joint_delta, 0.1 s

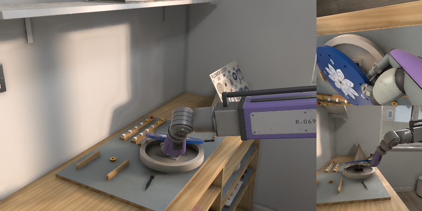R joints -13 78 46 -41 -61 -109, 664 -18 139, 70 -69 -19, -16 11 -98, 3, tips 16 41 120, 20 61 122, 2 58 124, -12 57 117, -28 55 107. Torso joints 692. Base. Camera 139 887 650, 51 -79 -34, -84 -55 1

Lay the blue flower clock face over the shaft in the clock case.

R493498507491490496497t503535476i499473489m503482490r500500500l500500500
